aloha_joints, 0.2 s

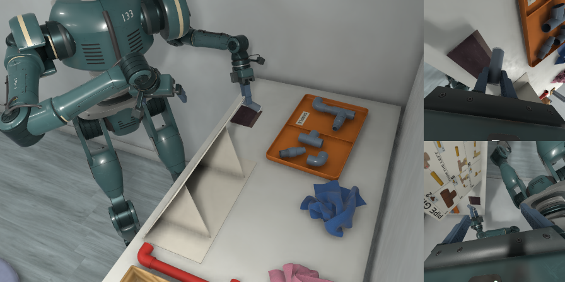R joints 80 15 -71 100 -69 87 -61, 318 66 1091, -43 37 -82, -56 -82 -7, 110. L joints -51 11 51 135 58 -77 55, 183 421 866, 44 -8 -89, 88 -15 45, 26. Torso joints 446. Base. Camera 1210 -180 1726, -69 30 -66, 45 89 -7
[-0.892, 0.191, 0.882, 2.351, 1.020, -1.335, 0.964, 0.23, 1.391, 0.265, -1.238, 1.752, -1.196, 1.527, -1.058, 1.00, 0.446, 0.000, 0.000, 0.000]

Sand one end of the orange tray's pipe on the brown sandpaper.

[-0.891, 0.192, 0.882, 2.350, 1.020, -1.336, 0.964, 0.00, 1.392, 0.264, -1.239, 1.752, -1.197, 1.526, -1.057, 1.00, 0.446, 0.000, 0.001, 0.111]
